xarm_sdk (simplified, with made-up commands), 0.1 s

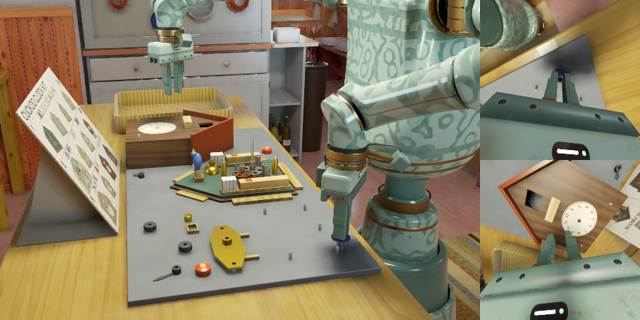R 539 -249 175, 0 0 -100, 83 56 0, 21. L 310 318 48, 0 1 -100, 63 78 0, 11. Base. Camera 641 1027 475, -20 -91 -36, -98 21 -1
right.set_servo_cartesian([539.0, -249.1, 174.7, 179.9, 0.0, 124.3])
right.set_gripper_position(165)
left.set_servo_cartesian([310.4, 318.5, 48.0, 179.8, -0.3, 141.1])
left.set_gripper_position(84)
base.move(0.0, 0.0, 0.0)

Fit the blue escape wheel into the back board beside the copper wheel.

right.set_servo_cartesian([539.1, -249.2, 174.6, 179.9, 0.0, 124.4])
left.set_servo_cartesian([310.8, 318.5, 58.9, 179.7, -0.3, 141.1])
left.set_gripper_position(0)
base.move(-0.1, 0.1, 0.0)
